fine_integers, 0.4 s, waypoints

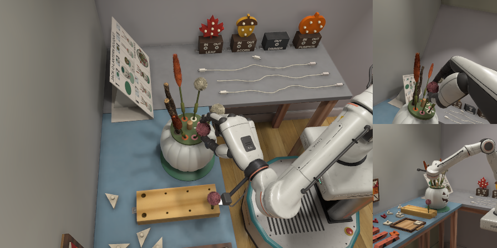R 641 49 341, 45 -65 -61, 3 -67 74, 18, tips 21 38 177, 21 91 178, 9 64 89, -14 60 80, -31 59 72. Base. Camera 763 539 1057, -8 -58 -81, -100 9 3
64107,4947,34109,22639,2695,5172,1822,2097,3826,17665,2131,9124,17820,926,6432,8929,-1409,6012,7960,-3116,5921,7248,0,0,0

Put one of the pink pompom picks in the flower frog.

63883,3893,32701,22660,2736,5301,317,2312,5206,17363,2331,7921,17549,922,6448,8943,-1467,6077,7887,-3062,5921,7263,-2,0,1
